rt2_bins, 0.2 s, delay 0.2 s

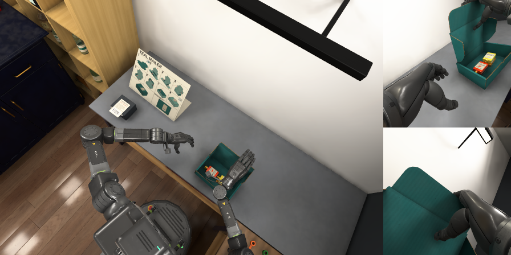R 611 -28 247, 88 9 -46, 46 6 89, 96, tips 16 -8 123, 21 108 123, 4 106 125, -12 107 122, -28 107 101. L 445 237 144, 6 -38 -92, -95 26 -17, 73, tips 15 -3 124, 21 -91 126, 4 -91 125, -12 -92 122, -27 -93 108. Base. Camera 125 -14 1374, 33 24 -91, 73 -68 8

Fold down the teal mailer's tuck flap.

0 125 127 117 129 111 128 0 127 126 128 128 127 128 128 128 128 128 128 128 127 126 129 129 128 128 128 128 128 60 128 128 128 128 128 128 128 128 128 128 128 128 128 128 128 128 128 128
